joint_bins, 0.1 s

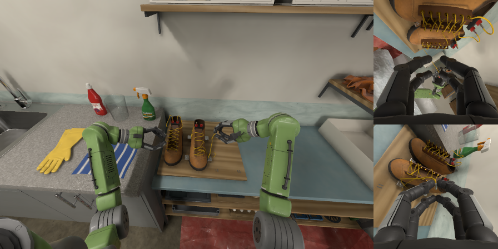R joints 12 -11 77 63 90 -121 10, 582 -109 260, 45 65 -61, 55 33 77, 1, tips 19 -8 146, 18 9 147, -18 6 147, -18 -6 147. L joints 22 7 31 92 120 -136 -131, 546 153 230, 35 -83 -45, 83 4 56, 15, tips 19 15 146, 18 -15 146, -18 -15 147, -18 15 147. Torso joints 664. Base. Camera 116 15 719, 74 4 -67, 6 -100 1

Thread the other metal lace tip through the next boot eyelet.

128 130 126 131 128 127 115 0 128 128 128 128 128 128 128 128 128 128 128 128 128 128 128 128 128 128 128 29 128 128 128 128 128 128 128 128 128 128 128 128 128 128 128 128
